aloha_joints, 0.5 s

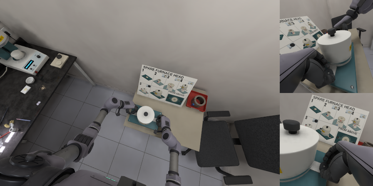R joints -16 -1 78 -144 23 160, 369 -89 868, 8 33 -94, 100 -5 7, 26, tips 15 25 123, 22 67 126, 5 64 125, -12 43 56, -28 40 51. L joints 1 9 58 -117 61 103, 370 131 867, -21 -26 -94, -64 77 -7, 24, tips 23 -26 124, 22 -65 125, 5 -64 124, -12 -43 56, -28 -40 51. Torso joints 694. Base. Camera 213 17 1781, 34 11 -93, 31 -95 0
[0.021, 0.159, 1.013, -2.047, 1.064, 1.792, 0.25, 0.023, -0.026, 0.124, 0.022, -0.065, 0.125, 0.005, -0.064, 0.124, -0.012, -0.043, 0.056, -0.028, -0.040, 0.051, -0.282, -0.023, 1.364, -2.522, 0.402, 2.789, 0.27, 0.015, 0.025, 0.123, 0.022, 0.067, 0.126, 0.005, 0.064, 0.125, -0.012, 0.043, 0.056, -0.028, 0.040, 0.051, 0.694, 0.000, 0.000, 0.000]

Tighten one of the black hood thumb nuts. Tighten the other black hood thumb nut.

[-0.193, 0.311, 1.499, -2.056, 1.049, 2.261, 0.44, 0.015, -0.018, 0.124, 0.023, -0.076, 0.125, 0.005, -0.075, 0.125, -0.012, -0.041, 0.065, -0.027, -0.038, 0.059, -0.340, 0.167, 1.703, -2.425, 0.786, 2.791, 0.44, 0.015, 0.018, 0.124, 0.023, 0.075, 0.126, 0.005, 0.076, 0.125, -0.012, 0.040, 0.065, -0.027, 0.038, 0.059, 0.694, 0.000, 0.000, 0.000]
